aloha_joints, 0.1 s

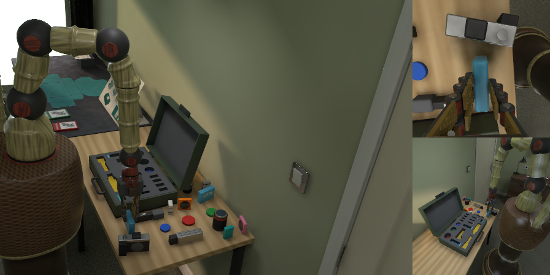R joints 29 13 68 96 -6 3 79, 333 -172 95, 0 -1 -100, -98 21 0, 23. Torso joints 438. Base. Camera -273 -1370 1209, 54 69 -48, 82 -57 10
[0.514, 0.219, 1.183, 1.678, -0.112, 0.055, 1.379, 0.18, 0.438, 0.000, 0.000, 0.000]

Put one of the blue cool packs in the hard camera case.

[0.429, 0.147, 1.120, 1.778, -0.069, 0.092, 1.299, 0.10, 0.438, 0.000, 0.000, 0.000]
